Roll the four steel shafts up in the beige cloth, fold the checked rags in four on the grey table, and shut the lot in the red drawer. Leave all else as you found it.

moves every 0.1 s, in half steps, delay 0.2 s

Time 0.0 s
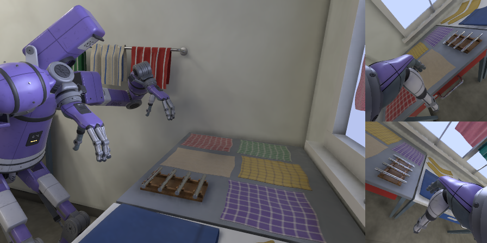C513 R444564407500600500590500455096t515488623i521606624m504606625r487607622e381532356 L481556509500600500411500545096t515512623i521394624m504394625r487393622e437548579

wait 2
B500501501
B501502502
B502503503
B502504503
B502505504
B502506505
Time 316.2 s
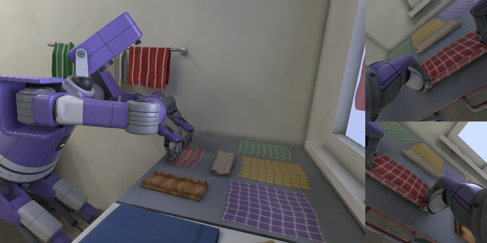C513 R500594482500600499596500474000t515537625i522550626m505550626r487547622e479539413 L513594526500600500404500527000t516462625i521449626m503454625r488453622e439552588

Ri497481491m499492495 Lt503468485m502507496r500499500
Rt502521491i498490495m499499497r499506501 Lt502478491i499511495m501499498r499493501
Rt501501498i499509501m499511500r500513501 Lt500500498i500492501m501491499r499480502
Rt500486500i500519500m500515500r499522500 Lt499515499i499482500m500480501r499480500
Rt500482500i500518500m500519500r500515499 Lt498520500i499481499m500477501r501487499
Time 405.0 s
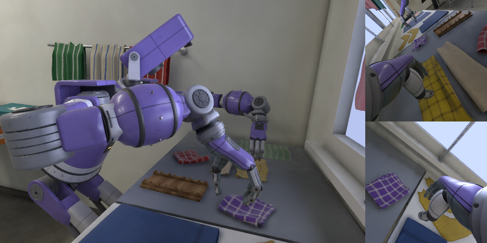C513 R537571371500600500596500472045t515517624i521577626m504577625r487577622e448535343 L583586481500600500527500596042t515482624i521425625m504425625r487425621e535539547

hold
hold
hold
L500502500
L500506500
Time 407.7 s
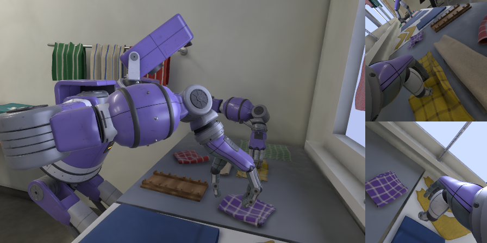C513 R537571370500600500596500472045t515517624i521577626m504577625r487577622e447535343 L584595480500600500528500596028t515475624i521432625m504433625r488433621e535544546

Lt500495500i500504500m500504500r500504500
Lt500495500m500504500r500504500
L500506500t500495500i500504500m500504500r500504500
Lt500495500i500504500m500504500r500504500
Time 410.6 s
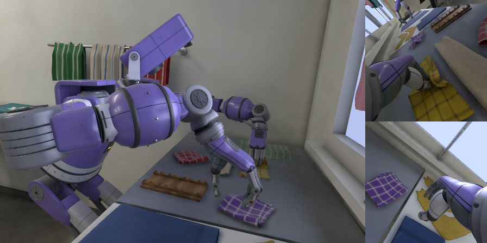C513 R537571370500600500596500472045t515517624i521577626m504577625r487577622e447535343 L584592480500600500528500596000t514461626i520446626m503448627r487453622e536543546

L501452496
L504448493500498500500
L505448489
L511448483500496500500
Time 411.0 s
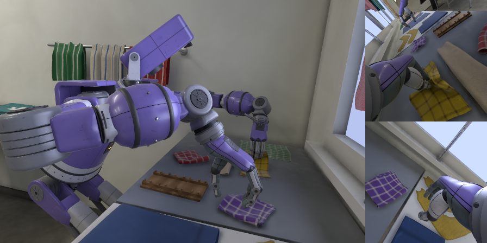C513 R537571370500600500596500472045t515517624i521577626m504577625r487577622e447535343 L584583479500600500528500596000t514461626i520446626m503448627r487453622e536538546

L512452479500494500500
L514454474500494500500
L515456473500494500500
L518460467500494500500e511472463
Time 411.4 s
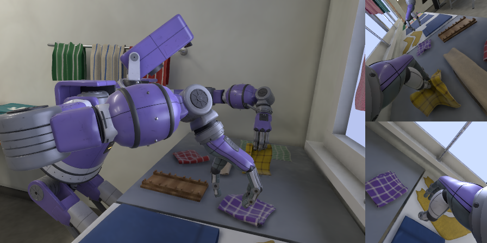C513 R537571370500600500596500472045t515517624i521577626m504577625r487577622e447535343 L586573476500600500524500597000t514461626i520446626m503448627r487453622e538533541

Re499492499 L519468463500492500500
L521474459500492500500
L522480457500494500500
L522486460500494500500
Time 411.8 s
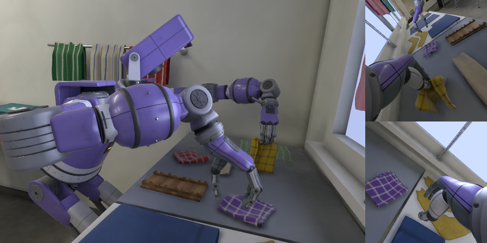C513 R537571370499600500596500472045t515517624i521577626m504577625r487577622e447534343 L589565469500600500520500598000t514461626i520446626m503448627r487453622e540529533

L519490466
L515492470500496497500
L511494477500496497500
L508496486
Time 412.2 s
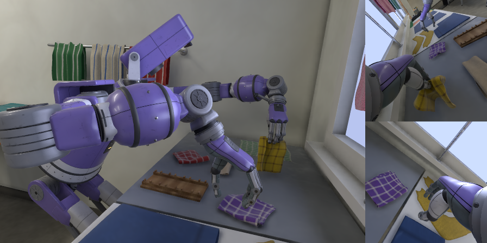C513 R537571370500600500596500472045t515517624i521577626m504577625r487577622e447534343 L594563461499600500516500599000t514461626i520446626m503448627r487453622e541527523

L506498491500498500500
hold
hold
hold
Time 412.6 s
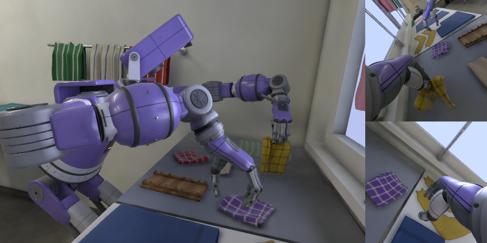C513 R537571370500600500596500472045t515517624i521577626m504577625r487577622e447534343 L595562458500600500514500599000t514461626i520446626m503448627r487453622e542527520

hold
hold
hold
hold
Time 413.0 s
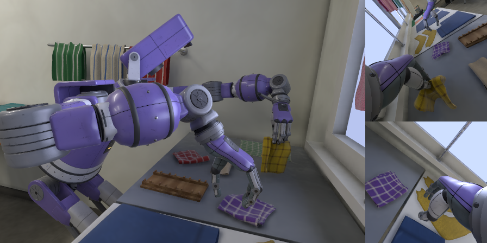C513 R537571370500600500596500472045t515517624i521577626m504577625r487577622e447534343 L595562458500600500514500599000t514461626i520446626m503448627r487453622e541527520

hold
hold
hold
hold
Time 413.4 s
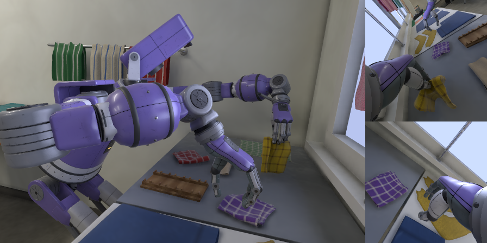C513 R537571370500600500596500472045t515517624i521577626m504577625r487577622e447534343 L595562458500600500514500599000t514461626i520446626m503448627r487453622e541527520

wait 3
L500502497
L499506496
L494512492
L491516492503500500500
L488522486
L486528483
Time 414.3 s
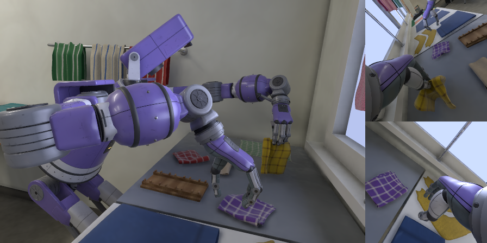C513 R537571370500600500596500472045t515517624i521577626m504577625r487577622e447534343 L594564457500600500514500599000t514461626i520446626m503448627r487453622e542528521

L483530480503500500500
L483530478
L480532475503500500500
L480532475503500500500
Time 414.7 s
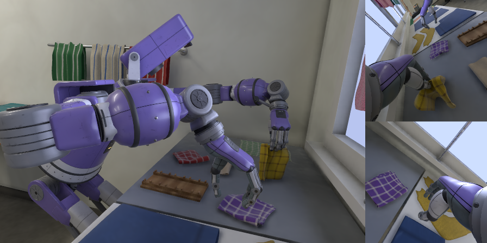C513 R537571370500600500596500472045t515517624i521577626m504577625r487577622e447534343 L591569454500600503514497599000t514461626i520446626m503448627r487453622e542530521

L480528475504500499500
L478526473e501500496
L477524472503500500500
L477522472503500500500
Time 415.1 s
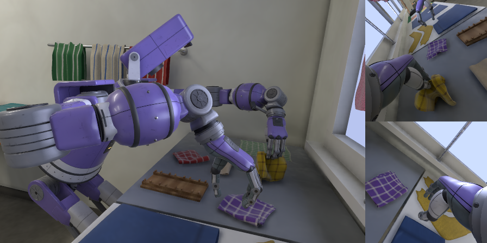C513 R537571370500600500596500472045t515517624i521577626m504577625r487577622e447534343 L587575448501600505514495599000t514461626i520446626m503448627r487453622e542532521

L475524471504500499500
L475524471504500499500
L477522472504500499500
L477522472506500500500
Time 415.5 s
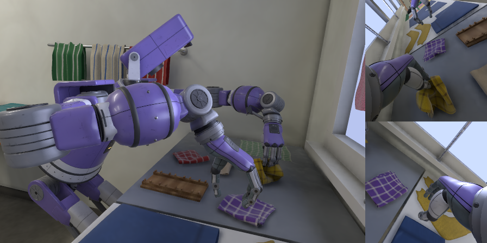C513 R537571370500600500596500472045t515517624i521577626m504577625r487577622e447534343 L582580443502600508514492599000t514461626i520446626m503448627r487453622e542533519

L475522471506500500500
L474520469506500500500
L475518468507500498500
L474516466507500498500
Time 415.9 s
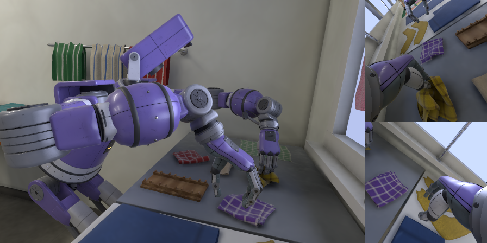C513 R537571370500600500596500472045t515517624i521577626m504577625r487577622e447534343 L577585437502599511514488598000t514461626i520446626m503448627r487453622e542534515

L475516468510500498500
L474514469510500498500e498490468
L474514469508500500500e497490469
L477514472507500498500
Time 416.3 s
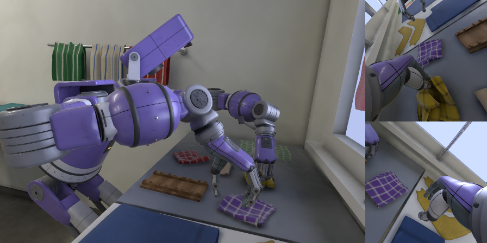C513 R537571370500600500596500472045t515517624i521577626m504577625r487577622e447534343 L572588431503598518514482597000t514461626i520446626m503448627r487453622e542533509

L480514475507500498500
L486510480
L490506487503500500500
L494504492
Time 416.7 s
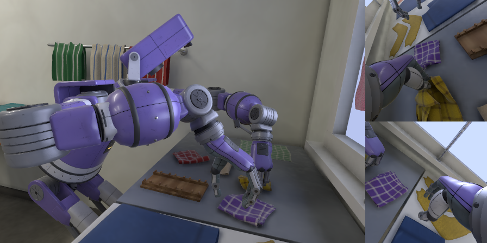C513 R537571370500600500596500472045t515517624i521577626m504577625r487577622e447534343 L567591425504597523514477596000t514461626i520446626m503448627r487453622e542533504

L496502496
L499502499
hold
hold
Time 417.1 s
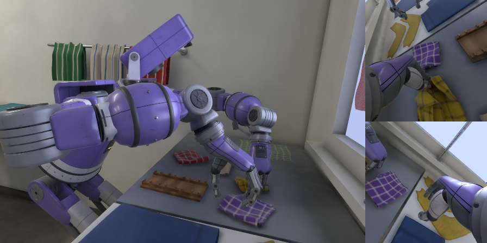C513 R537571370500600500596500472045t515517624i521577626m504577625r487577622e447534343 L566592424503597523514476596000t514461626i520446626m503448627r487453622e541533502

hold
Lt504470487i499517493m501509495r500498500
Lt503488494i500503497m501498497r499489501
Lt502510499i502488500m501485499r499480501
Lt502518499i503484499m501482499r500479500
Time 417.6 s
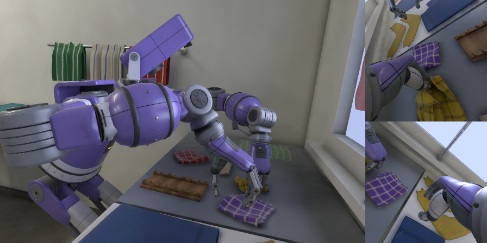C513 R537571370500600500596500472045t515517624i521577626m504577625r487577622e447534343 L566592424503597523514476596000t513461625i518445626m503447626r487450622e541533502

Lt501521500i502483499m500484500
Lt500511500i500491500m500493500r501493499
Lt500503500i500497500
Lt500499500
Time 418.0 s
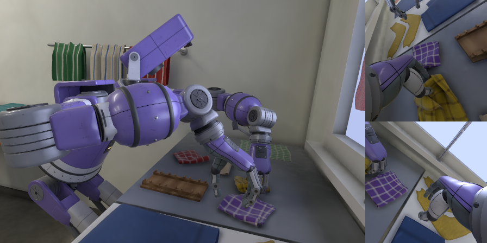C513 R537571370500600500596500472045t515517624i521577626m504577625r487577622e447534343 L566592424503597523514476596035t515479624i521428625m504428625r487429622e541533502

Li500501500
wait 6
L500498497
L498494493497500500500
L497490492492498500500
L497486494490496502500
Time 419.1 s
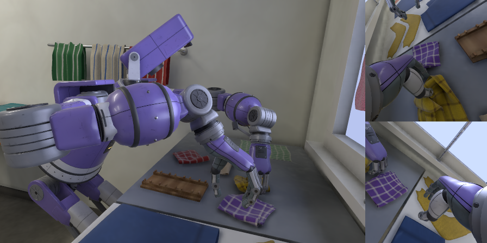C513 R537571370500600500596500472045t515517624i521577626m504577625r487577622e447534343 L566591424503597523514476596034t515478624i521429625m504428625r488428621e541533502

R500500500 L496480499490496502500
L493474499492494500500
L494472500492492500500
L494472500490494502500
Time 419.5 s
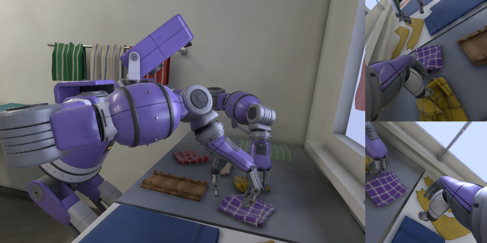C513 R537571370500600500596500472045t515517624i521577626m504577625r487577622e447534343 L565588422502599517512483598034t515478624i521429625m504428625r488428621e542532506

L494472500490494502500
L494476500492494500500e500484517
L496478499493494502500
L497484500496496501500
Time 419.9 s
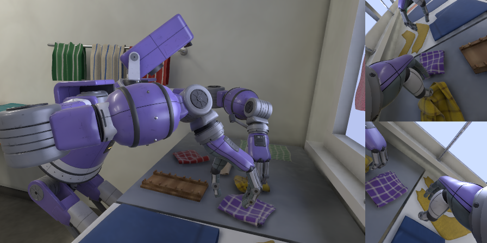C513 R537571370500600500596500472045t515517624i521577626m504577625r487577622e447534343 L564582422501599510507490599034t515478624i521429625m504428625r488428621e542530510

L497488500496496501500
hold
hold
hold
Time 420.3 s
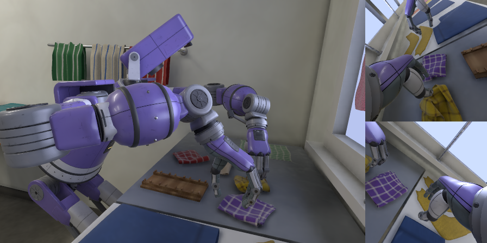C513 R537571370500600500596500472045t515517624i521577626m504577625r487577622e447534343 L563579422500600507504493600034t515478624i521429625m504428625r488428621e542529512

L501500501500498500500t500498500i500503500m500503500r500502500
L500498503500496500500t500492500i500508500m500509500r500508500
L499498507497490500500t500489500i500512500m500512500r500511500
L496498510497486500500t500489500i500511500m500511500r500511500
L495498514497482500500t500497500i500506500m500506500r500505500
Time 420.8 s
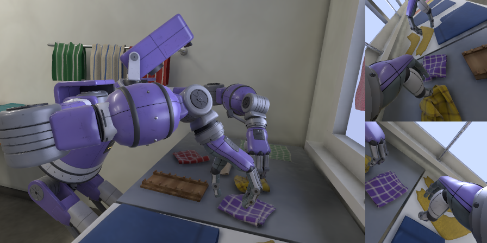C513 R537571370500600500596500472045t515517624i521577626m504577625r487577622e447534343 L563579422500600507502493600024t515473624i521434626m504434626r488433621e542528513

L493496516497476500500t500497500i500503500r500504500
L493496519496472501500i500502499m500501499r500502500
L490496521496468501500t501493498i500505498m500503499e493472533
L491496524496466501500t500499500i500501500m500501500
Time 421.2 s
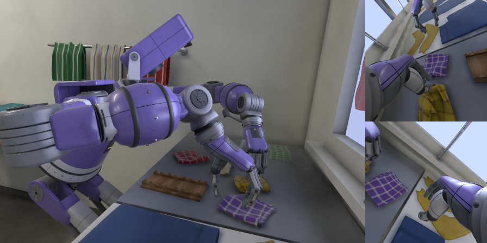C513 R537571370500600500596500472045t515517624i521577626m504577625r487577622e447534343 L562578425499600504487496599009t515466624i521442626m504442626r488441622e541525519

L492494526496464501500t500496499i500501500m500501500
L493496524494464500500t499501501i500497501m500499500
L495498523494466500500m500499500
L495502523494464500500t500502501
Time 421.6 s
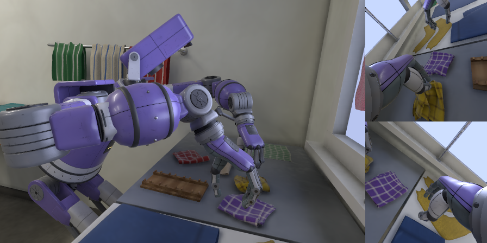C513 R537571370500600500596500472045t515517624i521577626m504577625r487577622e447534343 L560577430498600501463499593003t515462624i521445625m504444625r488442621e540520526

L498504523494464500500e492484520
L500508523494464500500e493486513
L500508523496464499500
L500510523494464497500
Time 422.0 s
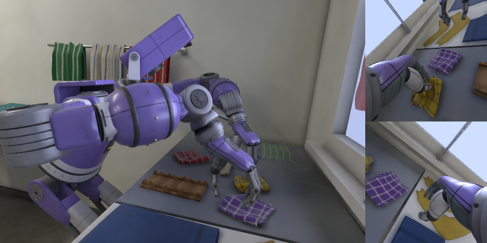C513 R537571370500600500596500472045t515517624i521577626m504577625r487577622e447534343 L560578434499600496441503581006t515464625i521443625m504443625r488442621e538517530

L500510520494464497500
L502510518494468497500
L500508517496470499500
L502508518496470499500
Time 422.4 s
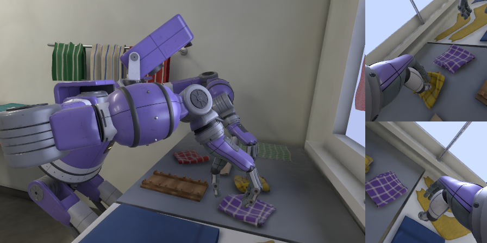C513 R537571370500600500596500472045t515517624i521577626m504577625r487577622e447534343 L560580438502600492423507563006t515464625i521443625m504443625r488442621e538518533

L502508516496472499500
L502512516497474497500e501500496
L500514511497476497500
L502518510497478497500
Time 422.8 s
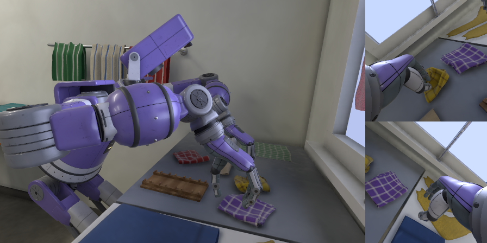C513 R537571370500600500596500472045t515517624i521577626m504577625r487577622e447534343 L561582442505599489412509546006t515464625i521443625m504443625r488442621e538519533

L502522507497482497500
L504528504499486496500
L504532501499490496500
L504530499500494497500
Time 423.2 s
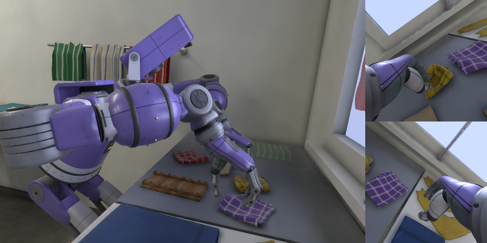C513 R537571370500600500596500472045t515517624i521577626m504577625r487577622e447534343 L561586444508599488406512533006t515464625i521443625m504443625r488442621e539522531

L503526500500496497500
L501522499
L501520499500498500500
L504516499
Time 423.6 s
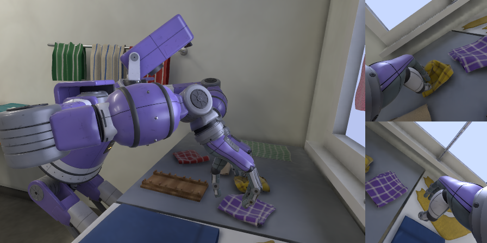C513 R537571370500600500596500472045t515517624i521577626m504577625r487577622e447534343 L562591444511599488405514528006t515464625i521443625m504443625r488442621e540526529

L503512500
L501508499e500498497
Re500500500 L500506500
hold
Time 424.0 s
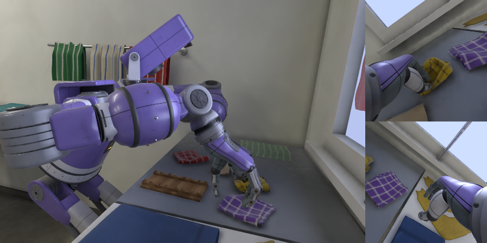C513 R537571370500600500596500472045t515517624i521577626m504577625r487577622e447534343 L562595444511599488405514528006t515464625i521443625m504443625r488442621e541528528

hold
hold
hold
L501500499500500497500t499504500i500498500m500497500r500497500
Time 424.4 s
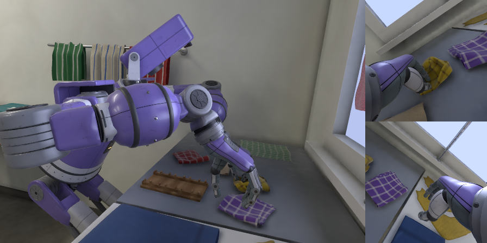C513 R537571370500600500596500472045t515517624i521577626m504577625r487577622e447534343 L562595443511599488405514528005t515463624i521443625m504443625r488442621e541528528

L504500499499500496500t499511500i500492500m500491500r500492500
L507500498t499518499i500487500m500488500r500488500
L507502498t500524499i500483500m500484500r500485500
L507502498500500503500t500528498i500482500m500483500r500483500
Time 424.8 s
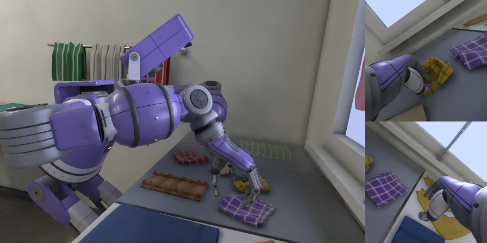C513 R537571370500600500596500472045t515517624i521577626m504577625r487577622e447534343 L563595443513598487405516527021t515471624i521435625m504435625r488435621e541528528

L506502497t501531497i500480500m500482500r500487501
L507502498t501534496i500479500m500482501r500481500
L506504497501500501500t501531495i500477498m500482500r500483500
L507504498501500501500t500528493i500480497m500482500r500483499
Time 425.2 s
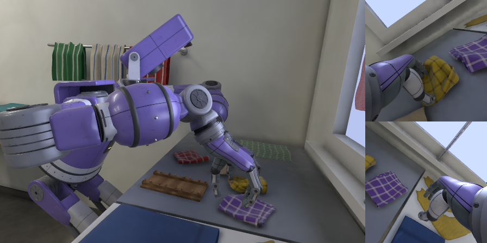C513 R537571370500600500596500472045t515517624i521577626m504577625r487577622e447534343 L565594443512598487405515527076t516503622i521411626m504413625r487415622e541528528

L507502498500500503500t500518493i500491499m500487499r500486499
L507500498500500503500t500508496i500499501
L507500498500500503500t499502499i500501501m500497500r500495500e500494494
L506500497500500503500t499487506
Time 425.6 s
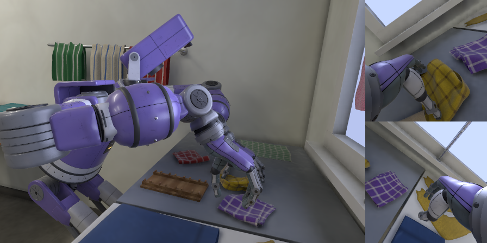C513 R537571370500600500596500472045t515517624i521577626m504577625r487577622e447534343 L566595442509599488405512528096t516529615i521393624m504395625r487395621e541528528

L508498497501500501500t499484508i500499500
L507500498503500503500t499487505
L507500498t500493503
L507500498500500503500t500495502
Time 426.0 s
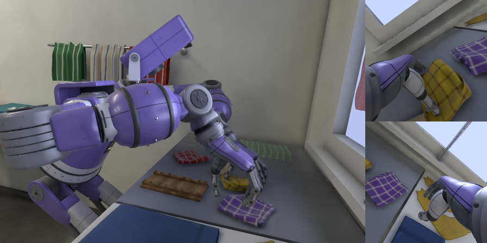C513 R537571370500600500596500472045t515517624i521577626m504577625r487577622e447535343 L567595442507599489404510528096t515516622i521395624m504393625r487393622e541527527

L507500498t500496502
L507502498t500497501
L507502498501500501500
L507500496
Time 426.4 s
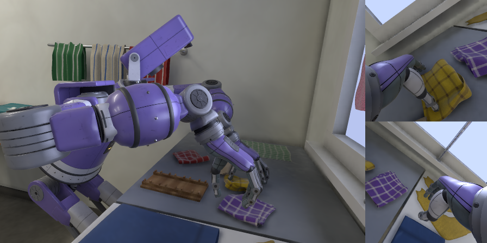C513 R537571370500600500596500472045t515517624i521577626m504577625r487577622e447535343 L569595442506599489404509528096t515511623i521396625m504393625r487393622e541527527

L507500496
L506500497499500501500
L507500498
L508500500t499500500
